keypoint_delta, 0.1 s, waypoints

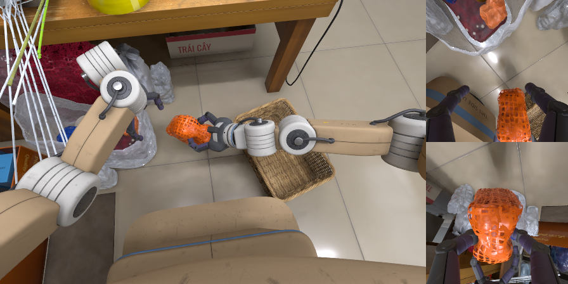R -56 574 251, -68 65 34, -29 19 -94, 35, tips 0 -29 146, 0 23 147. L -187 557 278, 11 99 -2, 46 -3 89, 96, tips 0 56 146, 0 -56 146. Camera 845, 0 93 36, 100 0 0

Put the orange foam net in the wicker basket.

R528494511514520487529521515t500502500i500496499 L489500504477501505492501514t500495500i500504500
